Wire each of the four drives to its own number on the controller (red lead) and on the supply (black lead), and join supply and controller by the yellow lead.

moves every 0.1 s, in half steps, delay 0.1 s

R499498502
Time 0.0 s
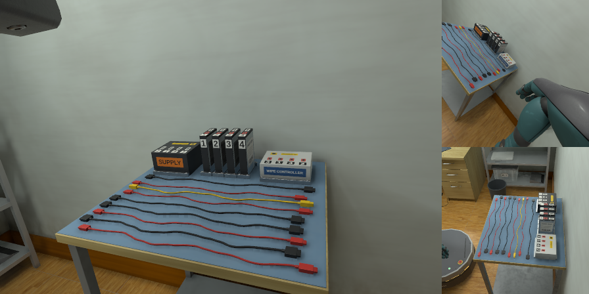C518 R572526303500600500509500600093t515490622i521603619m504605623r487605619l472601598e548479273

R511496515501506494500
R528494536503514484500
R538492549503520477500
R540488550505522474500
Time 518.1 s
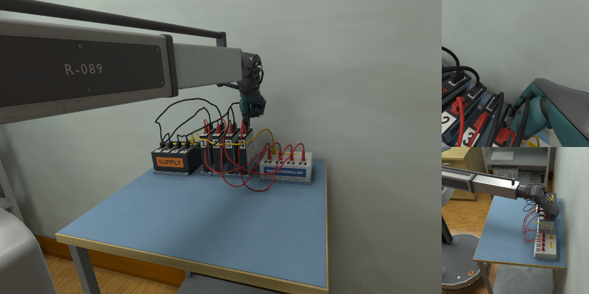C518 R520559470489599502535502594001t515532622i516564623m507532569r492529563l483531556e507508421

hold
hold
R498514499503500499500
R498512499503500497500
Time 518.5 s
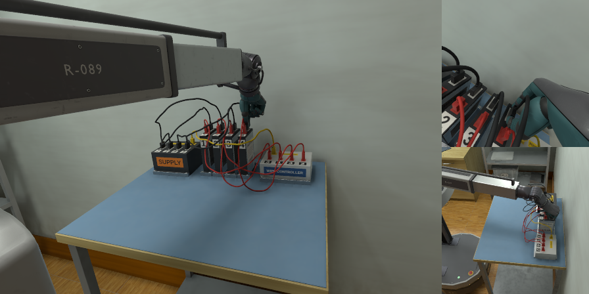C518 R520559470489599502535502594000t514533622i515565623m507532570r492529563l483531556e507508420

R500508500
R501504498504500500500
R501500498
R501496498505500498500
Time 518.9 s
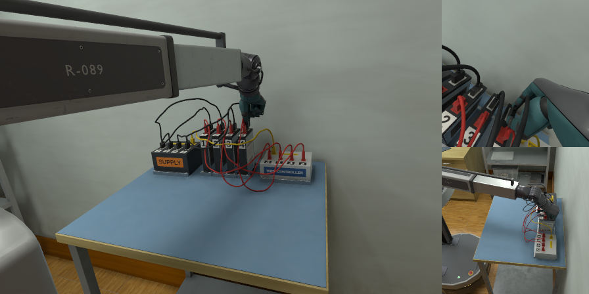C518 R520559470490599503535500594000t515533622i515565623m507532570r492529563l483531556e506508419

hold
Rt506536481i508461483m500500499
Ri507462484
Rt506539478i508458481
R500498500t507543474i509455477
hold
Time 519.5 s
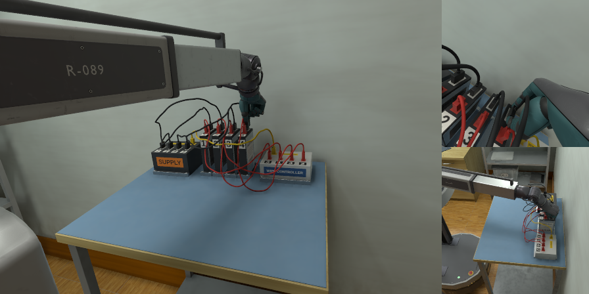C518 R520559470490599505535499594001t515533622i516565623m507532569r492529563l483531556e506508418

Rt507542475m500500501l500500501
Rt505532483i506465486m500500503r499500503l501500503
R501496503t502512495i502486497m500502511r499499506l500500508
Rt501496500i500502500m499503511r499501508l500501511
R501494503t500494500i499504500m499503513r500501506l500501508
R501486503500500496500t500494499i499504500m499503508r500501504
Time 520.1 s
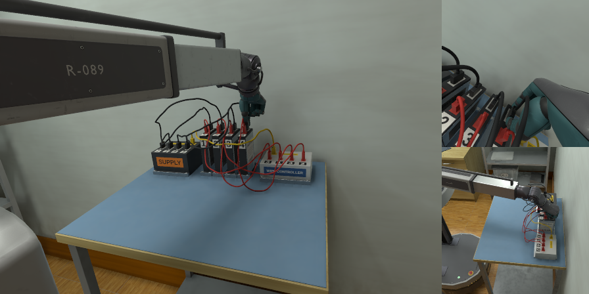C518 R520558470491599505535498594006t515529622i516567623m506535582r492530573l482531565e506508419

R499482502498500490500m500501503r500501503l500501502
R496484500493500482500t501497500i500501500m500501502r500501503l500501502
R496488500489500476500r500501503l500501502
R496488500488500473500l500501504
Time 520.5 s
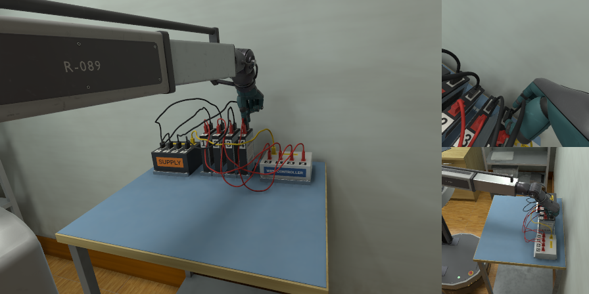C518 R520555470503600500535499594012t515525622i515569623m506536586r492531576l482532568e500504421

R493490501489500474500
R495492502490502478500l500500502
R497494501492502483500t500501500
Rt500502500
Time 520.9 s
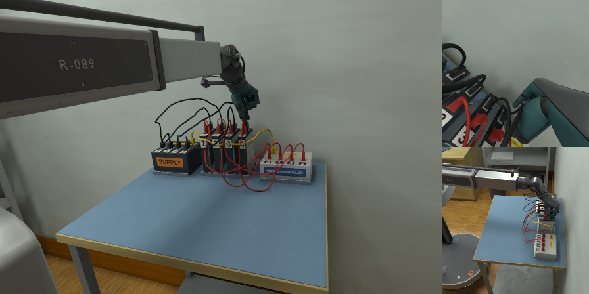C518 R520553470518598493535500594013t515525622i515569623m506537587r492531578l482532570e494503423

R500498500500500496500
hold
hold
hold
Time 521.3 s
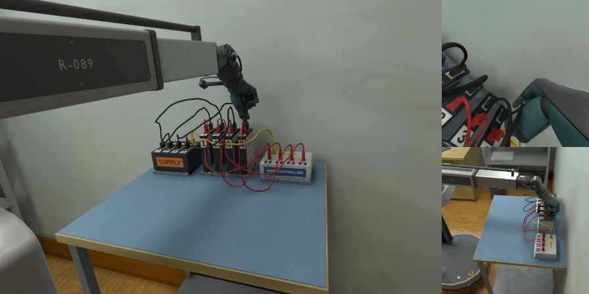C518 R520552470521597493535499594011t515526622i515569623m506537587r492531578l482532570e492502424

hold
R516474494t500497500i500503500
R529446488t500493500i500507500
R530426480t500490500i500510500
R524416475t500491500i500509500
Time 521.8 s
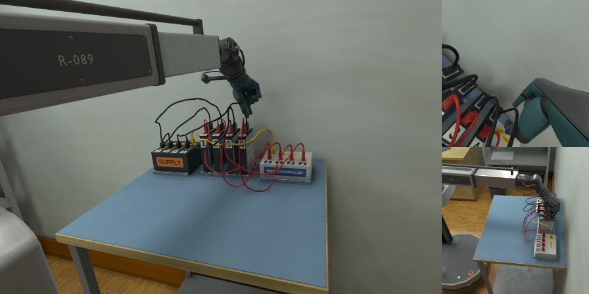C518 R523546469522597493535499594015t515524622i515571623m506537587r492531578l482532570e494497423

R507416464
R487420453
R471436440
R463454430
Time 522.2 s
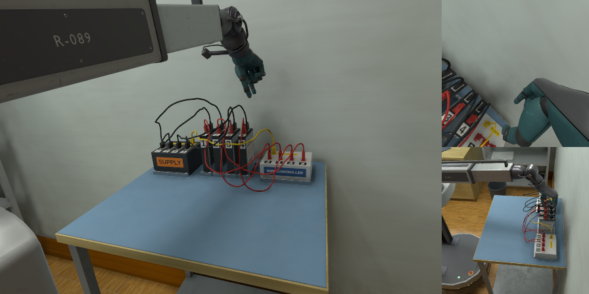C518 R524528461522597493535499594028t515515622i515580623m506537587r492531578l482532570e495482415

R460468422
R457476418
R458482421
R460484426
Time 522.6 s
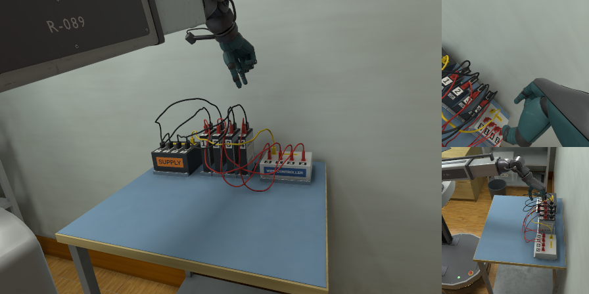C518 R514519442522597493535498594028t515515622i515580623m506537587r492531578l482532570e484475394

R469488441
R478492460
R489496480
R496500494
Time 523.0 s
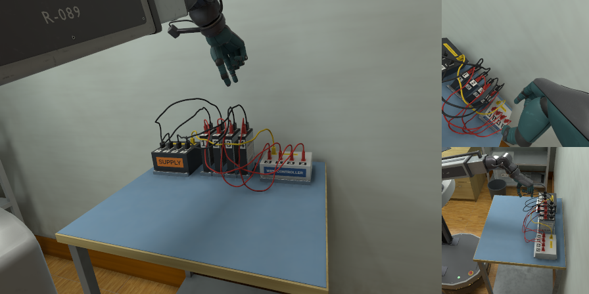C518 R507516430522597493535499594028t515515622i515580623m506537587r492531578l482532570e479473385

hold
hold
R502500501
hold
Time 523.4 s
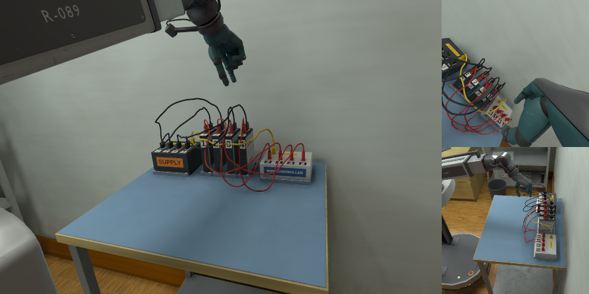C518 R507516430522597493535499594028t515515622i515580623m506537587r492531578l482532570e479473385

hold
hold
hold
hold
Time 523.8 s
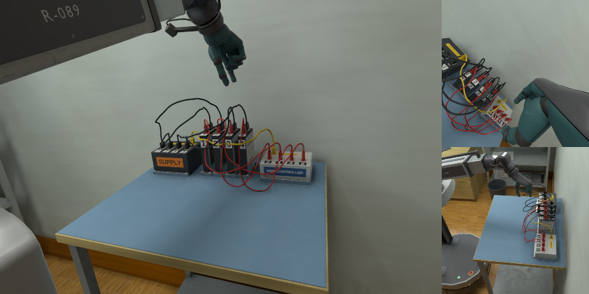C518 R507516430521597493535499594028t515515622i515580623m506537587r492531578l482532570e479473385

done
